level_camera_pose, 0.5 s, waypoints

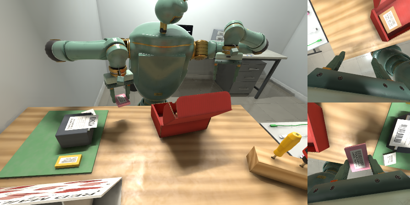R -130 365 522, -1 100 0, -86 0 -51, 54. L 373 297 638, 7 98 -20, -87 16 46, 80. Base. Camera 498, 3 59 81, 100 -5 0
R467591381499600500414500449054 L593574410507598480413516546080 B500500500

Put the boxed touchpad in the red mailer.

R519597382500600500404500473042
